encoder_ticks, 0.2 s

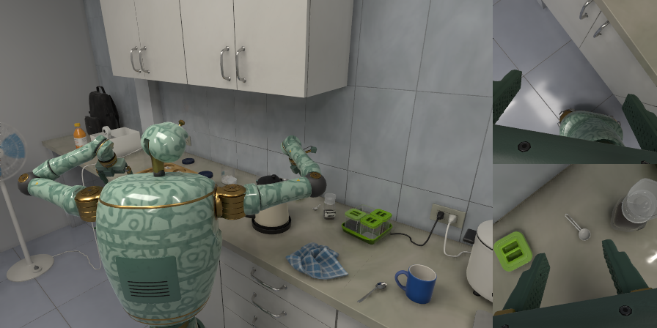R joints 98 73 -76 92 -159 122 36, 513 -560 165, 18 -42 -89, -90 -43 2, 58. L joints 105 72 -59 141 -130 127 23, 381 280 237, 43 0 -90, -1 -100 0, 110. Torso joints 279. Base. Camera -903 -338 818, 93 4 -37, 3 -100 -3
3160,2883,1184,3089,234,3431,2455,58,3245,2870,1373,3657,571,3493,2306,110,279,0,0,2048

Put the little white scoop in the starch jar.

3087,2855,1188,3023,225,3370,2571,58,3244,2870,1372,3657,570,3493,2306,110,279,0,0,2048
